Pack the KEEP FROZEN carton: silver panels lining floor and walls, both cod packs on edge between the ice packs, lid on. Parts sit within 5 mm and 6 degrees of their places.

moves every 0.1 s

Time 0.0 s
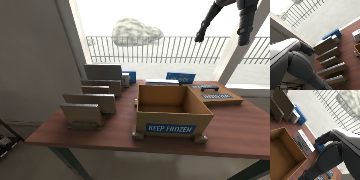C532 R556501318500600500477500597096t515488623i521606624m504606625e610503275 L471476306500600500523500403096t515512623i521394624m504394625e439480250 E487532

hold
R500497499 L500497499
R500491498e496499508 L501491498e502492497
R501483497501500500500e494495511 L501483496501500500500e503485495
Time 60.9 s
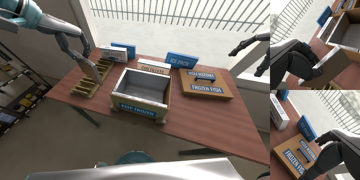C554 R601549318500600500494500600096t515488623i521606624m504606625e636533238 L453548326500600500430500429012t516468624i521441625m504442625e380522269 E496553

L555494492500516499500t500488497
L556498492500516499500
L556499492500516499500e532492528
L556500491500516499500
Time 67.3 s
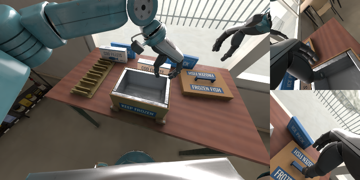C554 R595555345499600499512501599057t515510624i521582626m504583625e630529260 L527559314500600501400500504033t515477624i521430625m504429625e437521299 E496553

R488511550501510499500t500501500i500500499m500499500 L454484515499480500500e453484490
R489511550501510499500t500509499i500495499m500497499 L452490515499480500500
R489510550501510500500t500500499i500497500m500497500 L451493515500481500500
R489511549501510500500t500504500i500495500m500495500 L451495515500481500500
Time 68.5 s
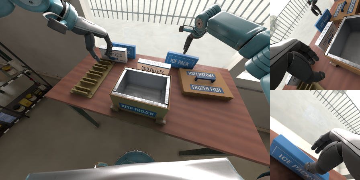C553 R584579391500600499542501591040t515519624i521574626m504575626e595534299 L465551334500600500433500426033t515477624i521430625m504429625e390513277 E496553

R501506500 L452496516500480500500e481502481
L451496516500480501500e485500483
L452496514500481501500
R500500500 L459497512500484501500
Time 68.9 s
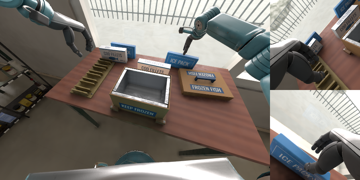C553 R584579391500600500542500591040t515519624i521574626m504575626e595534299 L445549340500600500456500410033t515477624i521430625m504429625e383514270 E496553

L469497510500487500500
L483498506500492500500
L494499502
hold
hold
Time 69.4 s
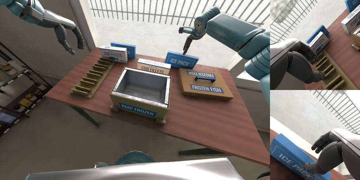C554 R584580391500600500542500591040t515519624i521574626m504575626e595534299 L439549342500600500465500406033t515477624i521430625m504429625e381514268 E496553

R500506500
R500513500
R500517500
R500515500
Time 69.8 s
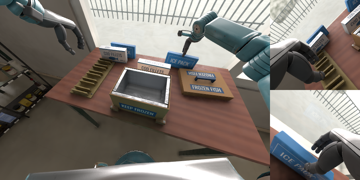C554 R584584391500600500542500591040t515519624i521574626m504575626e595536299 L439549342500600500465500406033t515477624i521430625m504429625e381514268 E496553

R500509500
R500503500
hold
Rt500503500i500496500m500497500
Rt500506500i500494500m500495500
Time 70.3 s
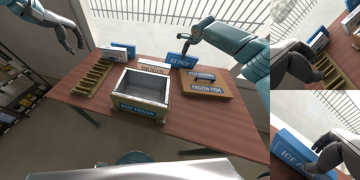C554 R584586391500600500542500591039t515519624i521573626m504574625e595538299 L439549342500600500465500406033t515477624i521430625m504429625e382514268 E496553

Ri500494500m500495500
Rt500505500i500494500m500495500
Rt500499500i500494500m500495500
Ri500494500m500495500
